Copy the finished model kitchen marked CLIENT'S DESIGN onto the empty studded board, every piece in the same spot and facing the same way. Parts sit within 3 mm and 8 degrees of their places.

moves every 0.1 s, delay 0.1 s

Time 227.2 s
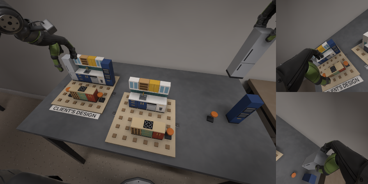C548 R601537344501600499519501598044t515516624i524574625m506574625r490542556l478542551e618522254 L430570354500600501478501403075t515498624i524408625m506408625r490460566l479460559e376548276 E512547

hold
hold
R500498498
R500498498t501522496
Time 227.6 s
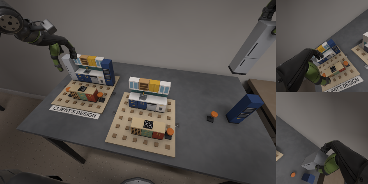C548 R601534344501600499518501598044t515516624i524574625m506574626r490543556l478542551e617520254 L430570354500600501478500403075t515498624i524408625m506408625r490460566l479460559e376548276 E512547

R494500496 L498499498
R483503492 L495499499
R471506488500501500500 L490499499
R461508484e500496496 L484499499
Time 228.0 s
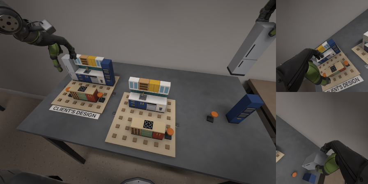C548 R598535343501600499518501598044t515516624i524574625m506574626r490543556l478542551e617520254 L429570354500600501478500403075t515498624i524408625m506408625r490460566l479460559e375548275 E512547

R455511483 L479499499
R453513483500501501500 L477499500
R452514484 L478499500
R453514486 L479499500
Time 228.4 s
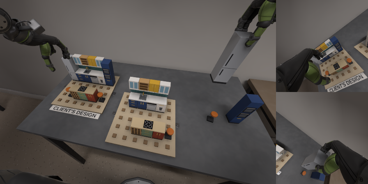C548 R579540336501600499519501598044t515516624i524574625m506574626r490543556l478542551e617519253 L421570355500600501477501403075t515498624i524408625m506408625r490460566l479460559e374549272 E512547

R453515488500501500500 L483499500
R453515489e484491515 L489499499
R453515490500501501500e480490517 L494499499
R453515492e477491520 L498498499
